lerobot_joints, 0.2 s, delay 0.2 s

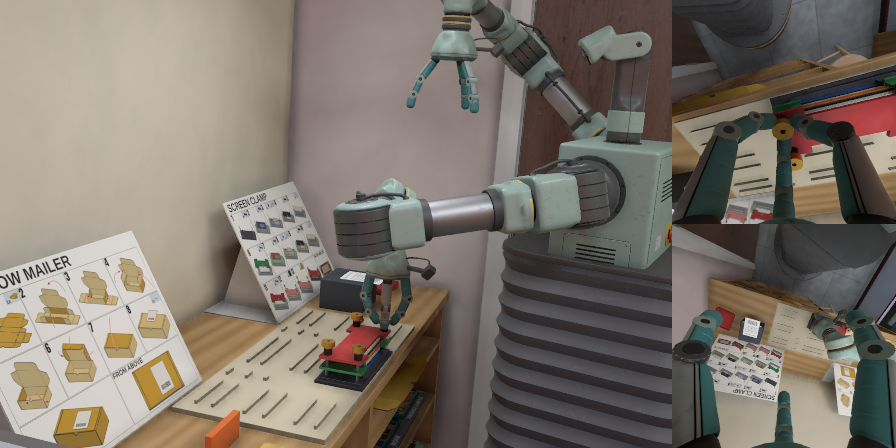R joints 132 9 -80 78 -108 145 113, 381 2 512, 0 0 -100, 0 100 0, 142, tips 0 -82 147, 71 41 147, -71 41 147. L joints 77 48 -86 126 -136 111 159, 393 207 87, 0 0 -100, -46 89 0, 19, tips 0 17 147, 16 -9 146, -15 -9 146. Torso joints 411. Base. Camera -282 1517 577, 51 -84 -20, -85 -53 6
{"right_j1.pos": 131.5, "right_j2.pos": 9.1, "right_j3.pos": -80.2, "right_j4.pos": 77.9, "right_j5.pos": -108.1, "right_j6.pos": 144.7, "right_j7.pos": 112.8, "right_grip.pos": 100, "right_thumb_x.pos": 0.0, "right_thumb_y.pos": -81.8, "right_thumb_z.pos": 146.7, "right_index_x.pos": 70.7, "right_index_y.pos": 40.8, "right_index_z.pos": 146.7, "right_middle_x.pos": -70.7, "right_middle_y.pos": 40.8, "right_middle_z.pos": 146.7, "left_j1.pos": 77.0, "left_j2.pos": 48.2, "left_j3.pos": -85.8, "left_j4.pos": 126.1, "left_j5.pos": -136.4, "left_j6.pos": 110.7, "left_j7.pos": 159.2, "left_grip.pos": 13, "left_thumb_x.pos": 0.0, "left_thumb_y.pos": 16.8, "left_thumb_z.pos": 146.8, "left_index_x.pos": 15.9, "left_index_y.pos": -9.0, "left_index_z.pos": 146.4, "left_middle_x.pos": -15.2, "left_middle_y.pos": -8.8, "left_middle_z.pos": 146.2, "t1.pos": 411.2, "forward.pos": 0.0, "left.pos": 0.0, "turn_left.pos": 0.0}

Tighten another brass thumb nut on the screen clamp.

{"right_j1.pos": 131.5, "right_j2.pos": 9.1, "right_j3.pos": -80.3, "right_j4.pos": 77.9, "right_j5.pos": -108.1, "right_j6.pos": 144.7, "right_j7.pos": 112.8, "right_grip.pos": 100, "right_thumb_x.pos": 0.0, "right_thumb_y.pos": -81.8, "right_thumb_z.pos": 146.7, "right_index_x.pos": 70.7, "right_index_y.pos": 40.8, "right_index_z.pos": 146.8, "right_middle_x.pos": -70.7, "right_middle_y.pos": 40.8, "right_middle_z.pos": 146.8, "left_j1.pos": 82.0, "left_j2.pos": 48.0, "left_j3.pos": -92.2, "left_j4.pos": 125.8, "left_j5.pos": -132.7, "left_j6.pos": 105.1, "left_j7.pos": 125.6, "left_grip.pos": 3, "left_thumb_x.pos": 0.0, "left_thumb_y.pos": 5.3, "left_thumb_z.pos": 141.8, "left_index_x.pos": 1.9, "left_index_y.pos": -1.0, "left_index_z.pos": 139.4, "left_middle_x.pos": -2.7, "left_middle_y.pos": -1.3, "left_middle_z.pos": 139.7, "t1.pos": 411.2, "forward.pos": 0.0, "left.pos": -0.1, "turn_left.pos": 0.0}
